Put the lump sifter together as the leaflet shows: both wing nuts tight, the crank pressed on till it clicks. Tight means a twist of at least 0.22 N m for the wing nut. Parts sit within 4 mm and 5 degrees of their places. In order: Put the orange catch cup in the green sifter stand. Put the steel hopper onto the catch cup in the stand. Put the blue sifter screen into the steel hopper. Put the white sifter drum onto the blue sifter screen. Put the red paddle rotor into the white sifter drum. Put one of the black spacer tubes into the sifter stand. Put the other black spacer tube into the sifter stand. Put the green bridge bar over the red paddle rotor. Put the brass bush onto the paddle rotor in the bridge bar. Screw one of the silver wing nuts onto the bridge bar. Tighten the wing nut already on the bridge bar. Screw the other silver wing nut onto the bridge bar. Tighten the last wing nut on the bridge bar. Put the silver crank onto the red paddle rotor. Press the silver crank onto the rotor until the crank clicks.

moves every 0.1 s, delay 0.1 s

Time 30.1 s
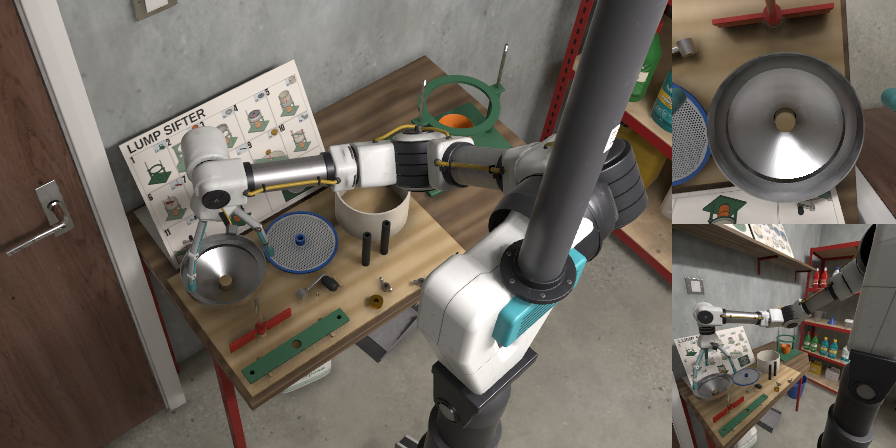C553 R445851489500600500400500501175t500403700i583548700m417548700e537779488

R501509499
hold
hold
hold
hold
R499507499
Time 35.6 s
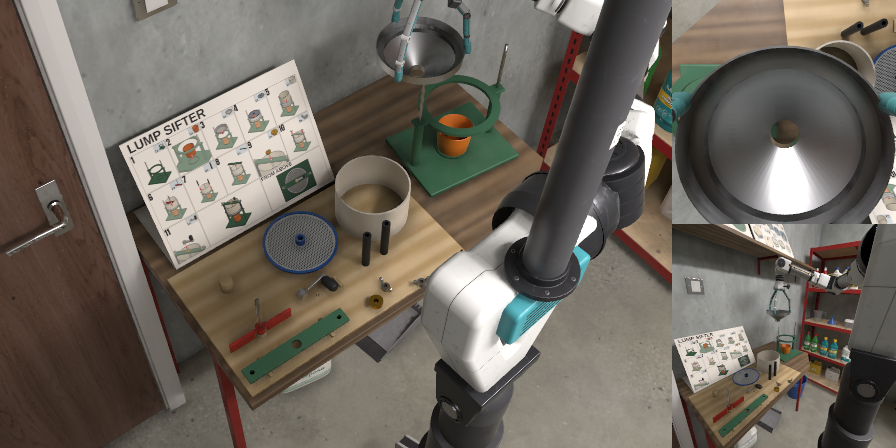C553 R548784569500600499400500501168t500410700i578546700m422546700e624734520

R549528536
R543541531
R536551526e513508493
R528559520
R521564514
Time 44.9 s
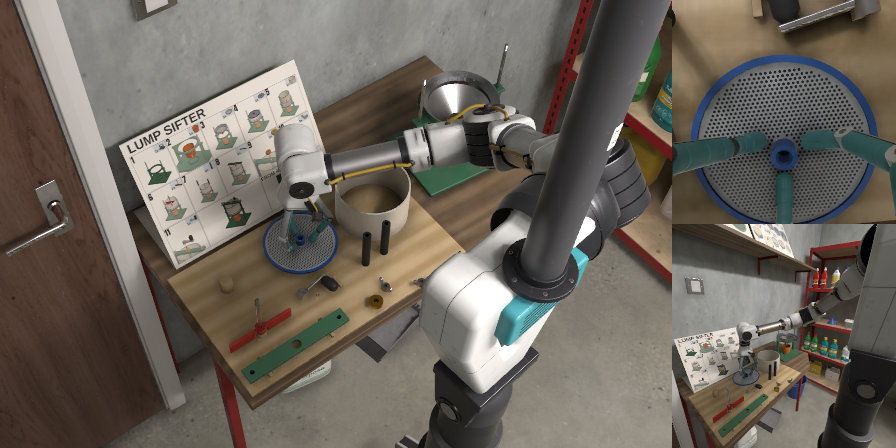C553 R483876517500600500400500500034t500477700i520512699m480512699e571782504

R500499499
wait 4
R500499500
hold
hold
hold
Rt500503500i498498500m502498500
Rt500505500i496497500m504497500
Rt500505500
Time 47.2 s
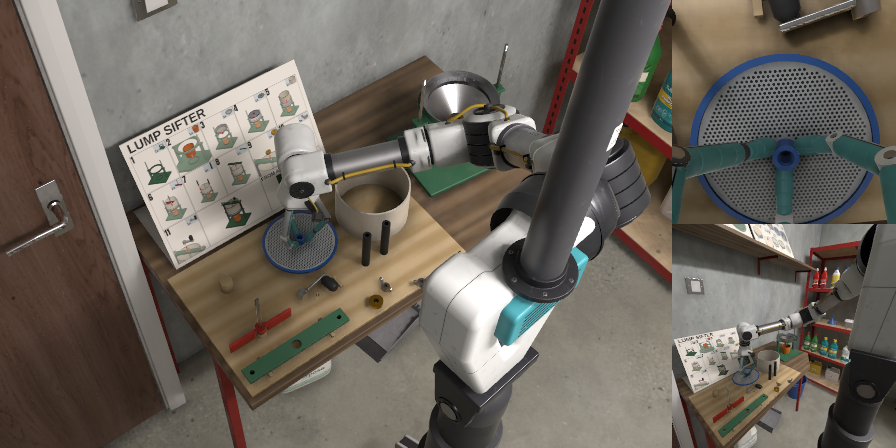C553 R483874517500600500400500500016t500487699i513509699m488507699e572781505

R503445501
R507436504t500516494i480487491m520488491
R511431508t500518493i477485490m523487490
R517431513t500520492i475484488m525485488e520471521
R523433517e524469521
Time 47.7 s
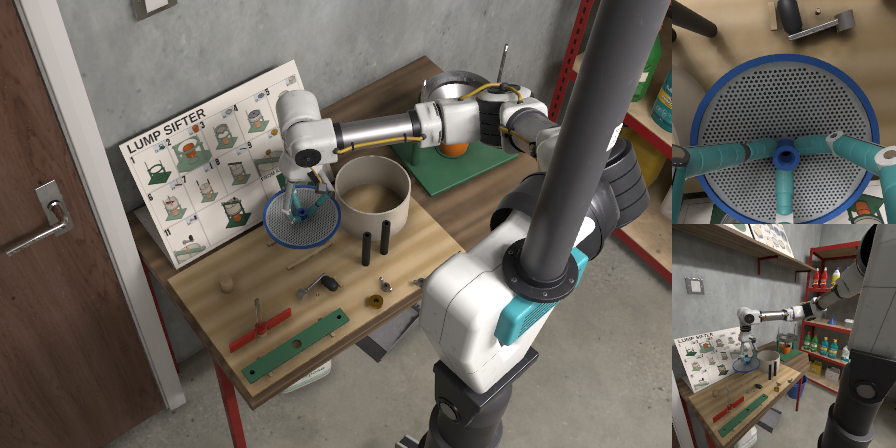C553 R486850520499600501400499500015t500488699i513509699m488508699e578773512

R529437522
R534440526t500519493i474483488
R539445529
R542449531
R544452533
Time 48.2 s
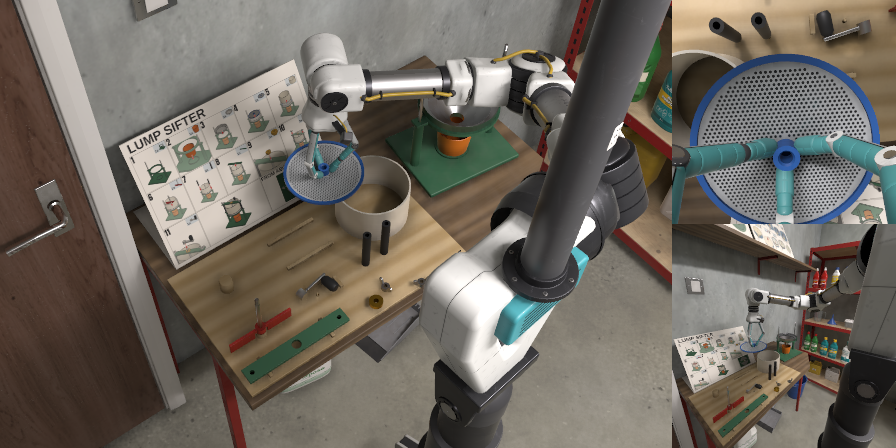C553 R500827531500600501400500500015t500488699i513509699m488508699e591761519

R544454534
R545454534
R545454535
R546455535
R547458536
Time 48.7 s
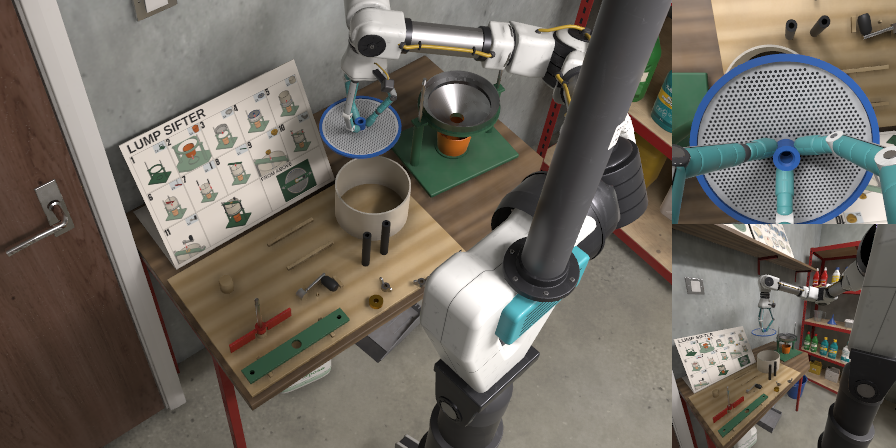C553 R519809545500600500400500500015t500488699i513509699m488508699e606750521

R548462537
R550467539
R552473540e533478496
R554478542
R555485542
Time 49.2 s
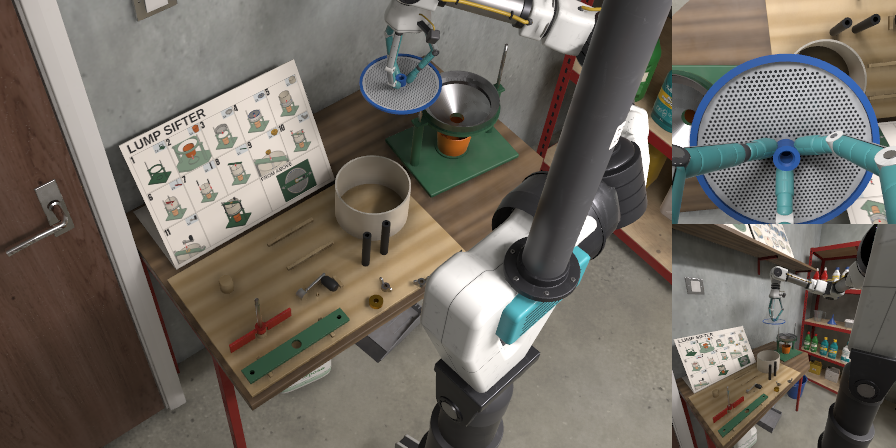C553 R539796562500600500400500500015t500488699i513509699m488508699e620741520

R556492543
R556501542
R554512541
R549526537
R542539532
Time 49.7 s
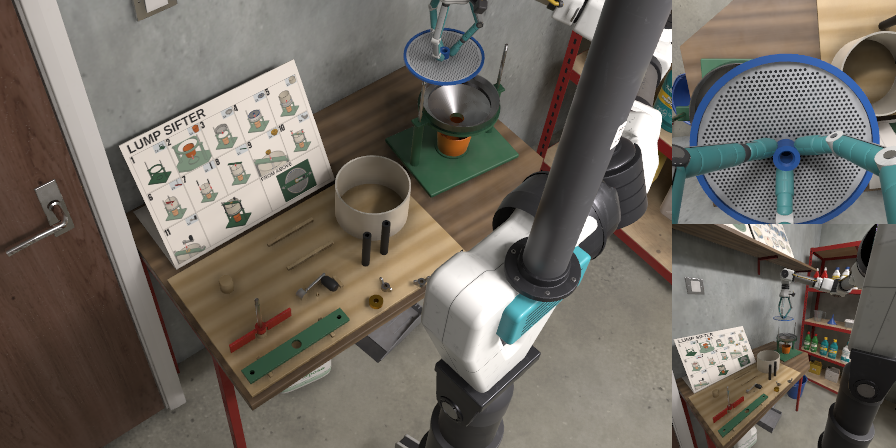C553 R559797578500600500400500500015t500488699i513509699m488508699e628738518

R533552524
R524559517
R514561509t500518493m526485488
R507558504e496515498
R503546501
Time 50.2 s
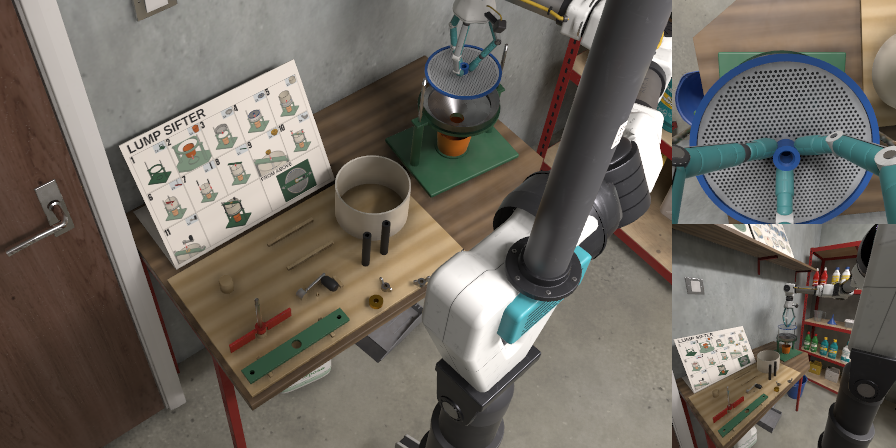C553 R571822587500600499400500500015t500487699i513508699m488508699e630744515

R501533499501501500500
R501518498
hold
hold
hold
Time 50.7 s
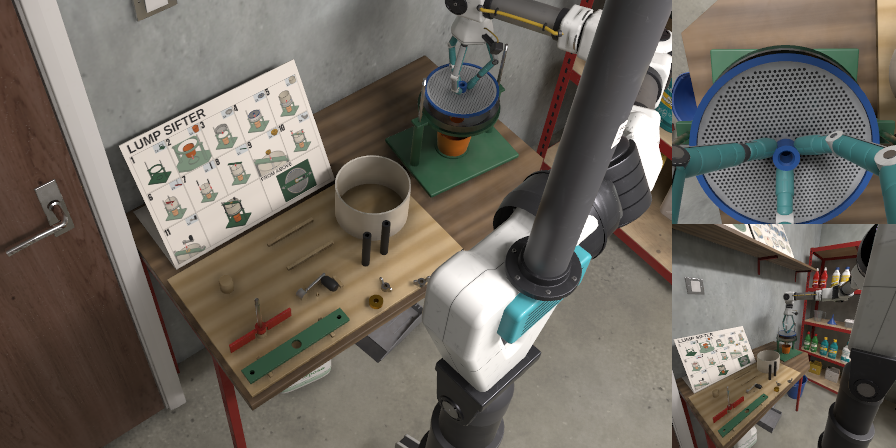C553 R572831587500600500400500501015t500487699i513508699m488508699e630746515

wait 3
R499497498
hold
hold
R501506498500500502500
R502515497499500503500
R502521497499500503500
R501520498
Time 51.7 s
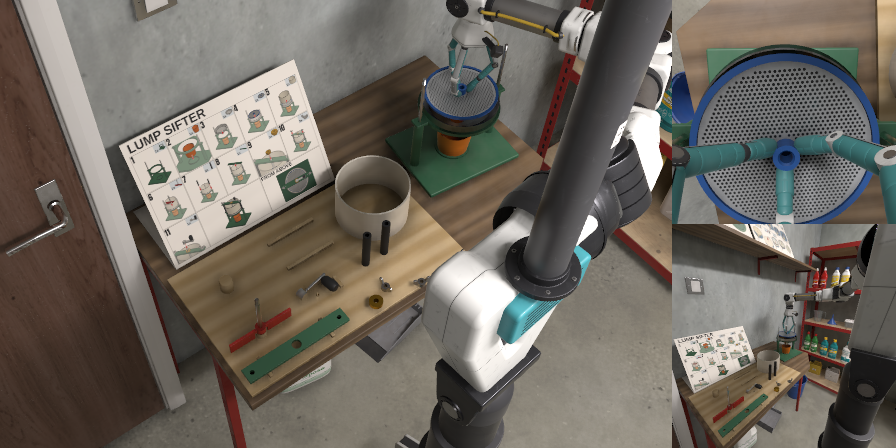C553 R572834587498600500400498501015t500487699i513508699m488508699e630747515

R500517498
R500513498
R500508498
hold
hold
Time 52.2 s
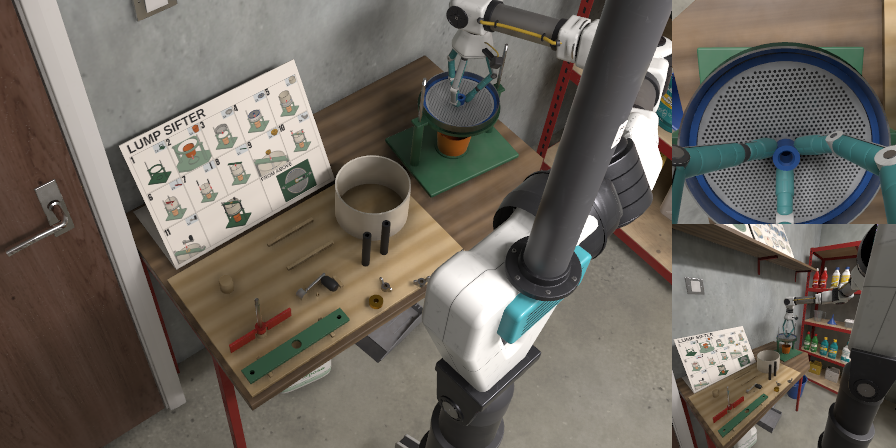C553 R572841587497600499400497501015t500487699i513508699m488508699e629749514

hold
Rt500513496i480487491m520489492
Rt500505499i493496498m507496498
Rt500499500i501500500m499500500
Rt500499500i501501500m499501500
Rt500498500i501501500m499501500
Rt500498500i502501500m499501500
Rt500494500i505502500m495503500
Rt500489500i509505500m490505500
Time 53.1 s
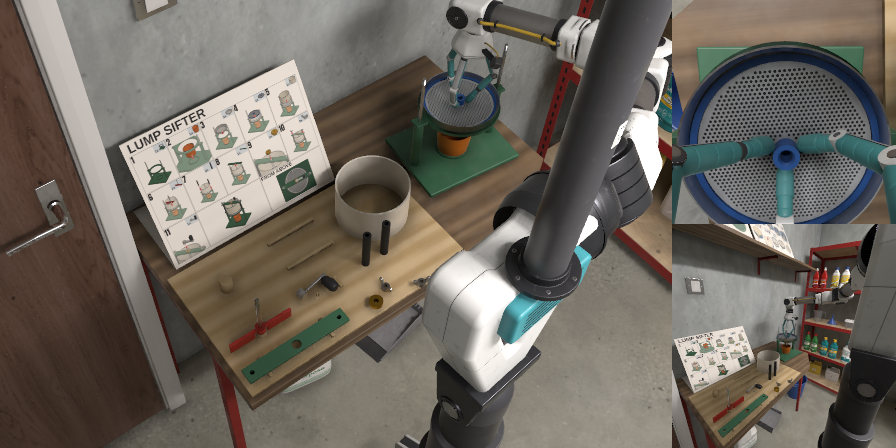C553 R572841587497600499400497501022t500484699i516510700m486509700e629749514

Rt500484500i513507500m486507500
Rt500483500i515508500m485508500
Rt500482500i515508500m485509500
Rt500483500i515508500m485509500
Rt500483500i515509500m484509500
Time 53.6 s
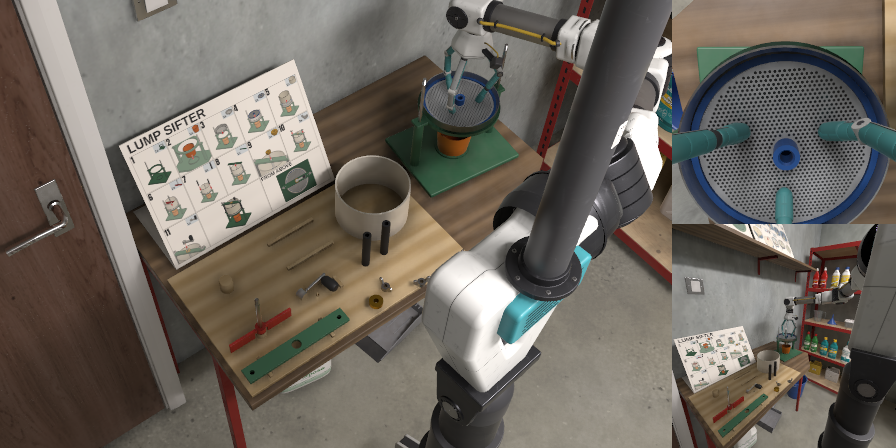C553 R572841587497600499400497501070t500458699i536521700m465521700e629749514

Rt500483500i515509500m484509500
Rt500483500i515509500m484509500
Rt500483500i515509500m485508500
Rt500483500i515509500m485508500
Rt500483500i515509499m485508499
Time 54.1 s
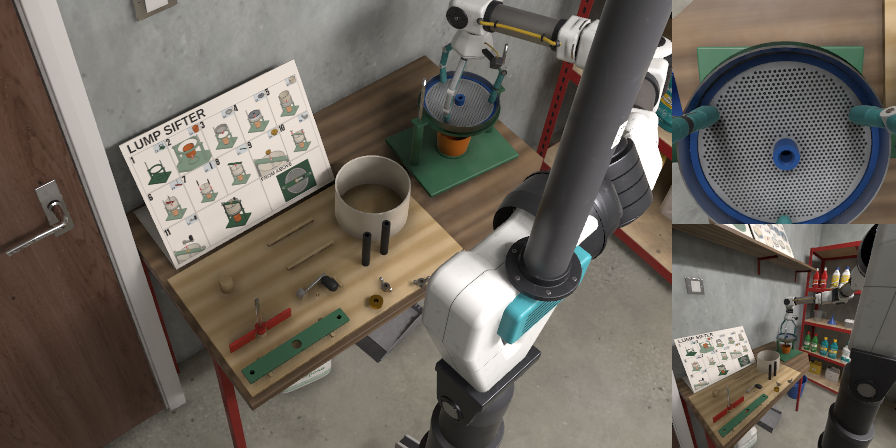C553 R572841587497600499400497501131t500428700i563537700m438535700e629749515

Rt500480499i515508499m484510499
Rt500478499i517510499m480513499
Rt500471496i521512497m477514497
Ri524515495m474517494
Rt500470492i527518492m471520490
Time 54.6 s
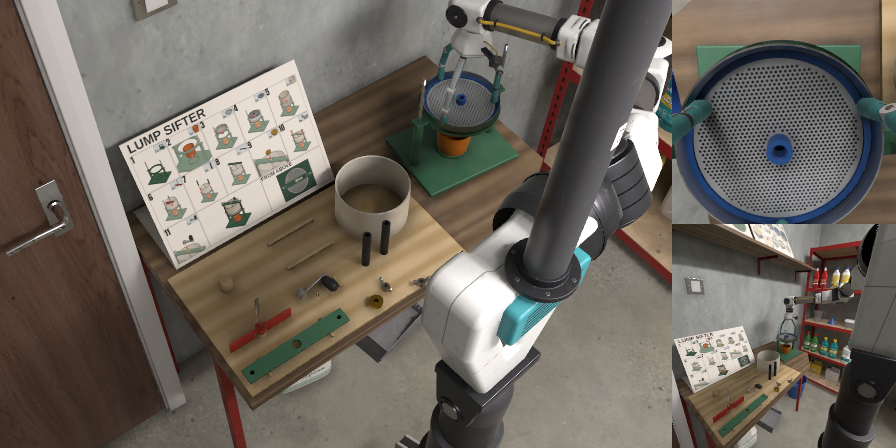C553 R571839587497600500400497501139t500424705i567536705m434536706e629749515

Rt500468490i530520489m467523487
Rt500465488i533523486m465524485
Rt500462486i536524483m462526483
R503502498t500459485i539526481m459528481
R503493498i542528479m457529479
R502480498i544530477m454531476
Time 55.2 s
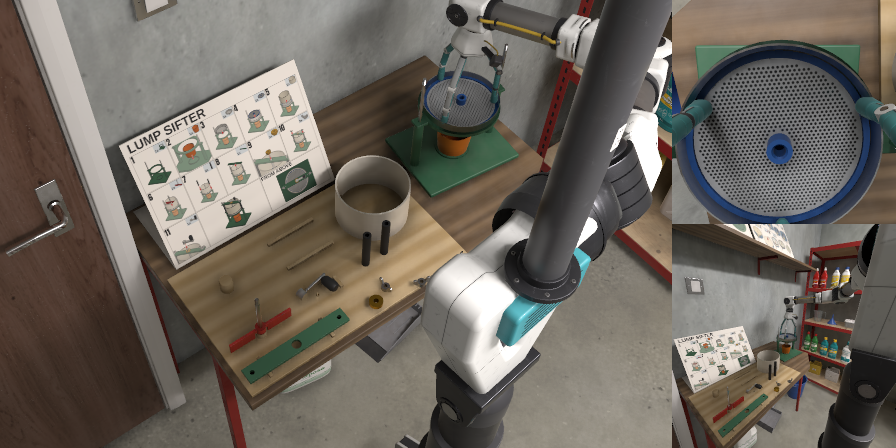C553 R571839587496600500400496501139t500424705i567537706m434536706e629749515

R502460498i547531475m452533474
R501442498i547531473m451532472
R500435498t500502501i495496503m501498501
R499430498501500500500t500517507i475484515m524483515
R495432493502500500500t500517507i474482516m527482517
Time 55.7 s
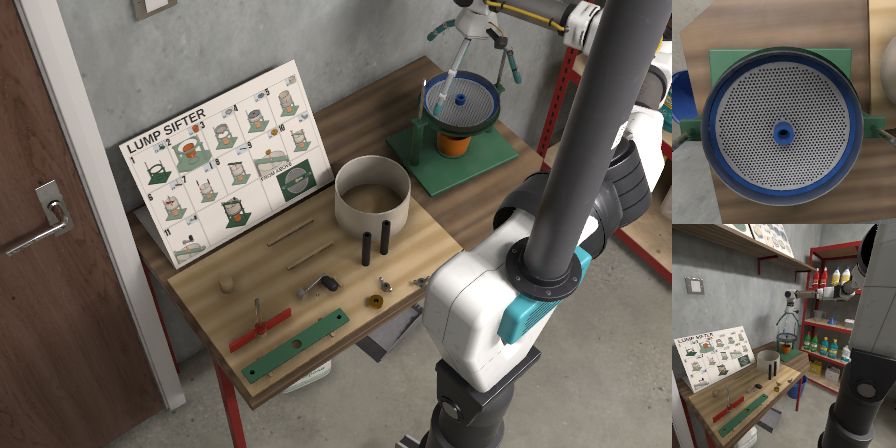C553 R572822587497600500400497501175t500389694i605563688m393563686e632742515

R491437487504500501500t500510504i485490508m517489509
R480451476509500501500
R470466466515500502500
R462483457519500503500e526488487
R459493452521500505500
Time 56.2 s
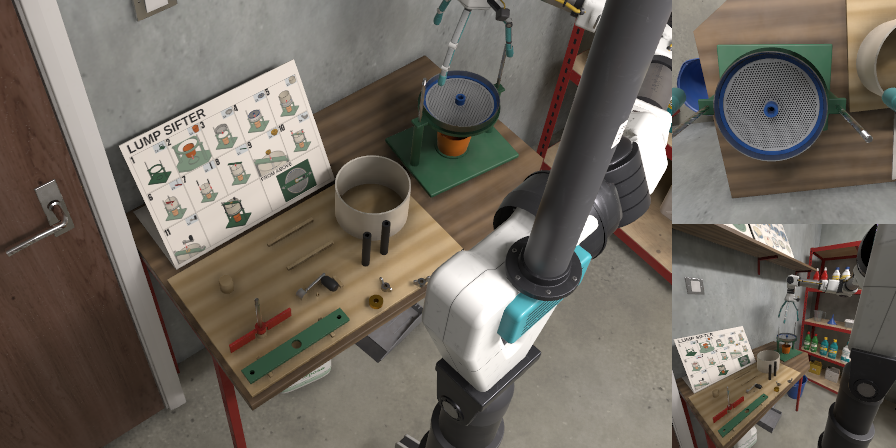C553 R565801581496599512400496501175t500403700i584549700m416548700e639736512

R458499450522500507500
R457502450522499509500
R455507449520499511500
R454512448517499511500
R454521450508498509500
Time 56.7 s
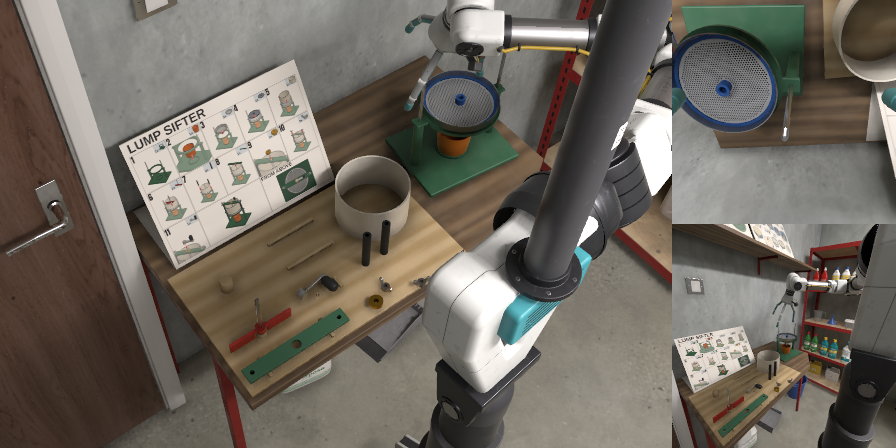C553 R547801564486590541401486498175t500403700i584548700m416548700e644737509

R455529455499498506500
R460538464489498501500
R466545471482499496500
R473549478479500492500
R477551482478500490500
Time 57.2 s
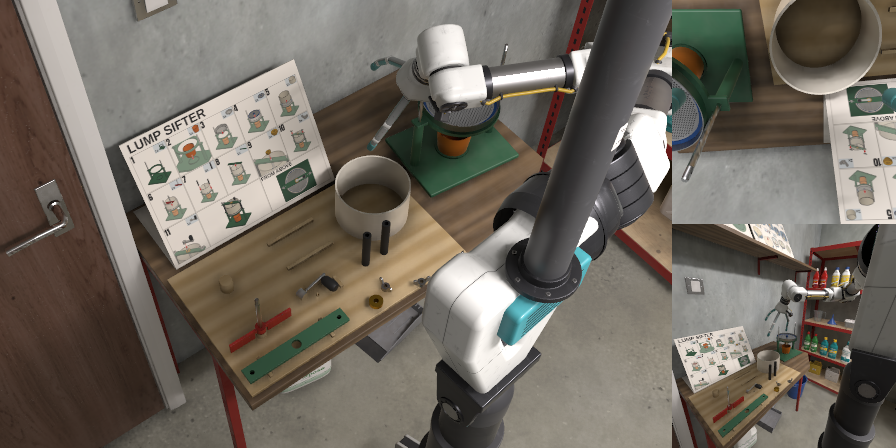C553 R530815548482592534402482498175t500403700i584548700m416548700e632750513

R480554485478500489500e456523510
R481556487479500489500
R484555489482500490500
R489553492486500492500
R494543495491500495500
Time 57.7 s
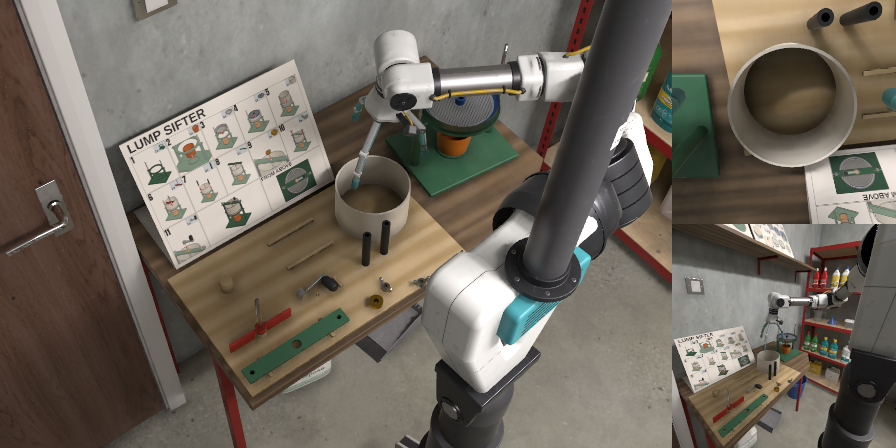C553 R523839541497600506400497501175t500403700i584548700m416548700e613760516

R498532497
R500518498
hold
hold
hold
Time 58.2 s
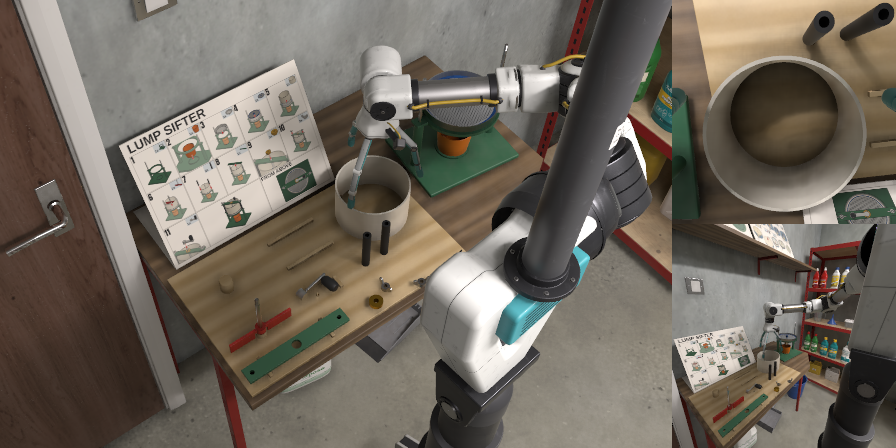C553 R523849540500600500400500501175t500403700i584548700m416548700e610764515

hold
R499507498500499500500
R499515498
R499523498
R499525499
R500522499
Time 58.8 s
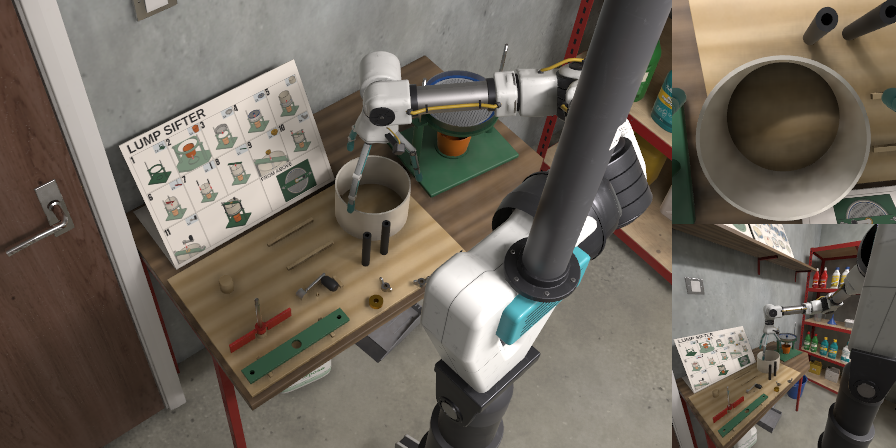C553 R522854540500600500400500500175t500403700i584548700m416548700e609766514

R501518499
R500510498
R500505498
hold
hold
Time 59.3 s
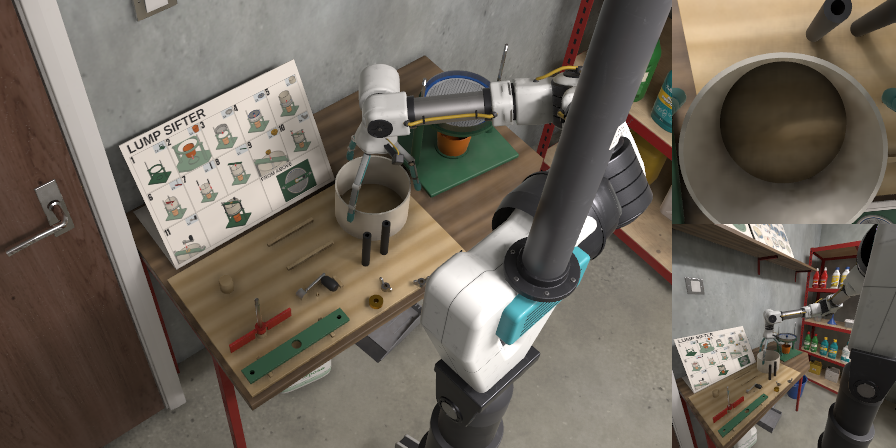C553 R522861540500600500400500500175t500403700i584548700m416548700e608768513

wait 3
Rt500505500i496497500m504497500
hold
Rt500505500i497498500m504498500
Rt500504500i497498500m504498500
Rt500505500i496498500m504498500
Rt500504500m504498500
Rt500499500i497498500m503498500
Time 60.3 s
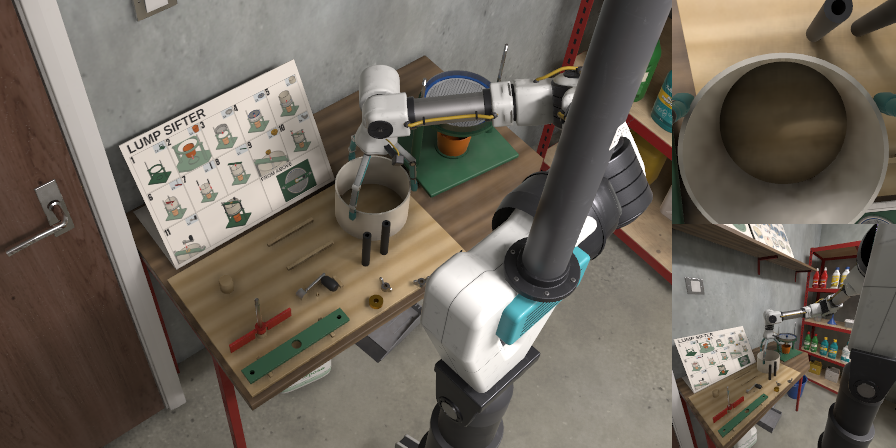C553 R522861540500600500400500500161t500413700i576544700m425544700e608768513

Rt500499500i497498500m499500500
Rt500499500i496498500m499500500
Rt500512502i488493503m514492503
Rt500524503i473485504m530483504
Rt500533504i460477504m542476504
R500492499i459476503m541475503
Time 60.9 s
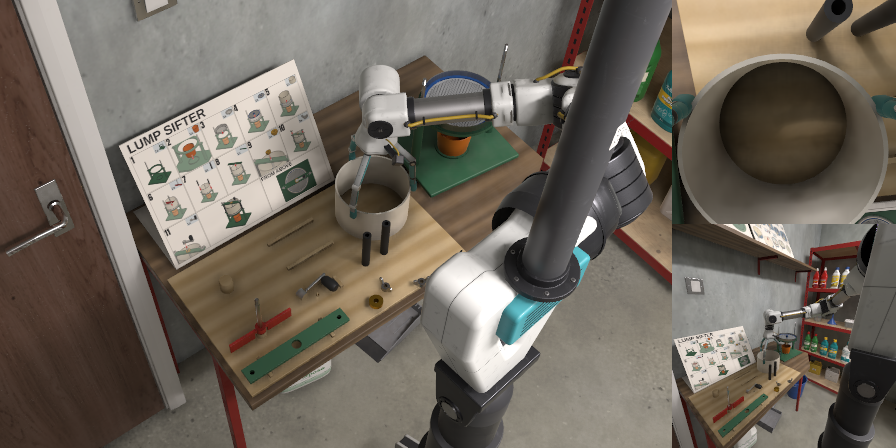C553 R522861540500600500400500500157t500415700i573542700m426544700e608768513

R500481499m541474503
R501465500
R503449502
R506437505
R510430508
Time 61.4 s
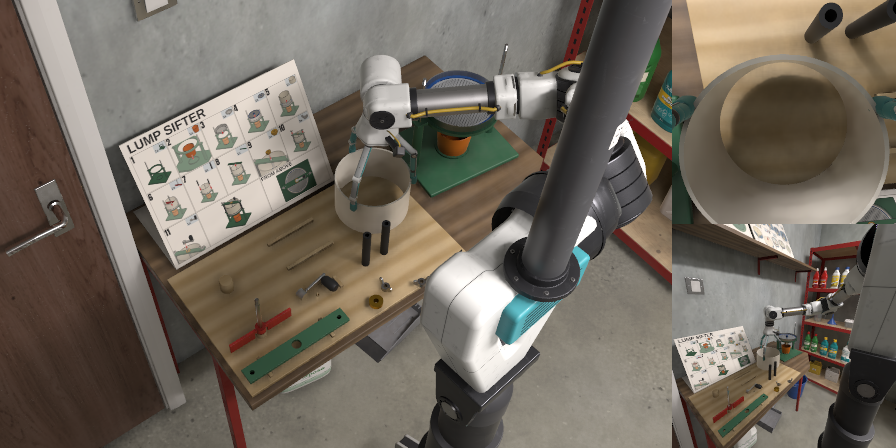C553 R523852540500600500400500500156t500416700i572543700m426544700e610765515

R512428510e514468510
R514427512e513468509
R514427512e512468508
R514426513e510469507
R514426512
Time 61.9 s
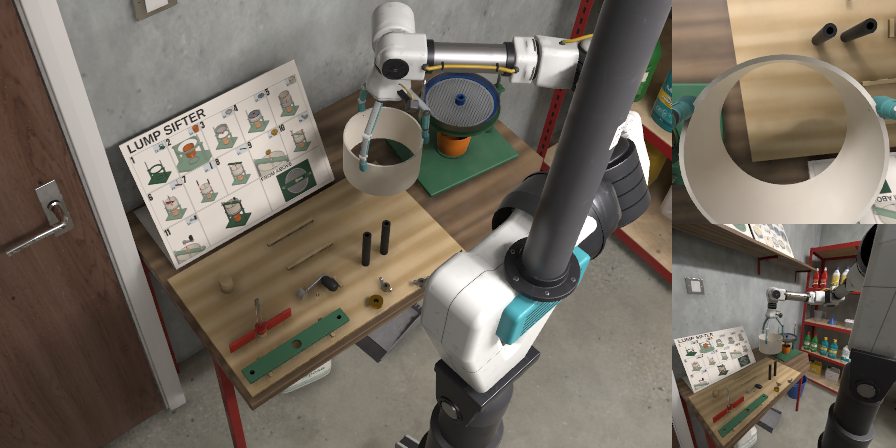C553 R527824545499600500400499501156t500416700i572543700m426544700e616753518

R515426513
R517428514
R520430517
R526436523
R533444530i459477503m542475503
